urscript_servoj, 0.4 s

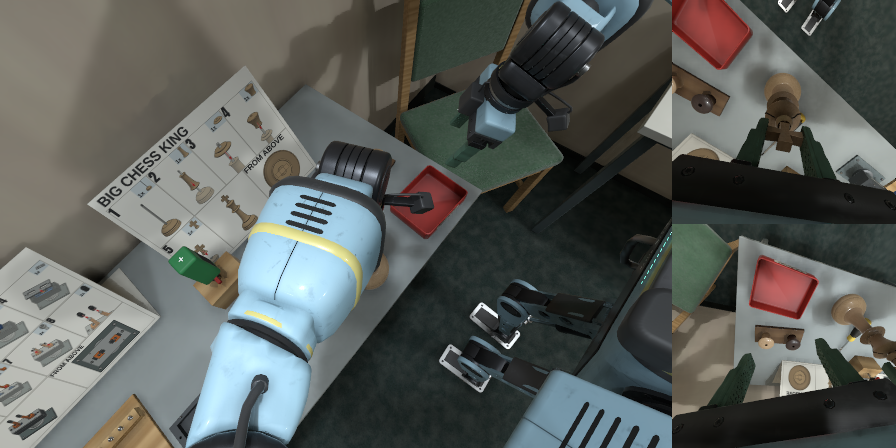R joints 112 34 -84 127 -103 86 -114, 413 -72 255, 30 17 -94, -47 88 1, 76. L joints -41 144 59 114 106 -70 96, 435 167 228, 0 1 -100, -45 89 1, 39. Torso joints 456. Base. Camera 298 295 762, 33 -21 -92, -75 -65 -12
servoj([1.9582, 0.5964, -1.4723, 2.2227, -1.7987, 1.4940, -1.9984]) # right
rq_move(79) # right
servoj([-0.7177, 2.5154, 1.0368, 1.9923, 1.8575, -1.2286, 1.6728]) # left
rq_move(165) # left
set_torso([0.456])
set_base([0.000, 0.000, 0.0000])

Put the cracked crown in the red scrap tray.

servoj([-0.7021, 2.5146, 1.0431, 1.9908, 1.8736, -1.2401, 1.6686]) # left
rq_move(200) # left
set_base([0.000, 0.000, -0.0001])
